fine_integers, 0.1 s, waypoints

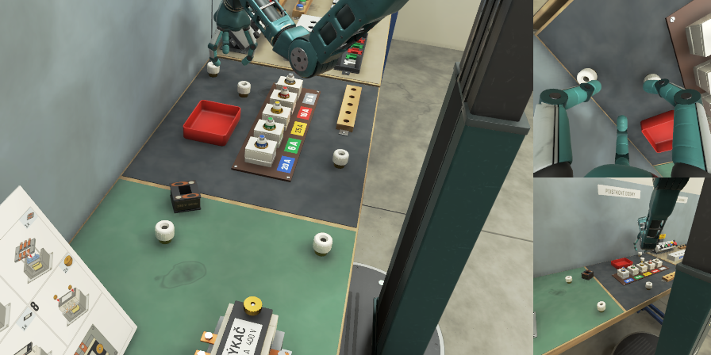R 474 -334 92, 3 0 -100, -45 89 -2, 71, tips 0 -44 152, 38 22 152, -38 22 152. Base. Camera 178 975 749, 10 -78 -62, -98 -18 8
47389,-33412,9187,-7205,30237,-142,7103,0,-4362,15207,3780,2183,15191,-3826,2209,15211,0,0,0

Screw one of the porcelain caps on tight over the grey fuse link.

51405,-37450,8662,-7259,30502,-2,7074,0,-4435,15210,3766,2170,15191,-3875,2220,15216,3,0,5
